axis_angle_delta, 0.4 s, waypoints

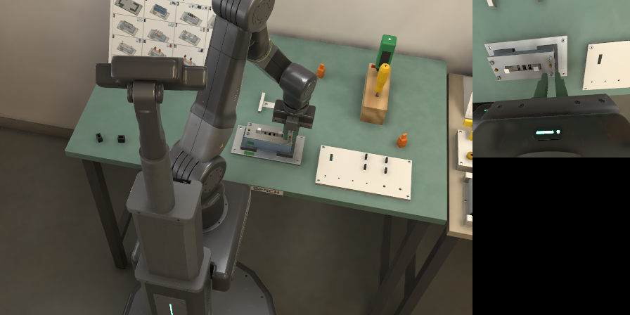R 333 -208 87, 1 2 -100, 0 -100 -2, 14. Base. Camera -758 -253 1432, 59 11 -80, 20 -98 2

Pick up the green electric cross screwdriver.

position: 0.0 0.0 4.6; rotation: 0.67 0.74 -0.04 0.1; gripper: 5.4
base: 0.0 0.0 0.0
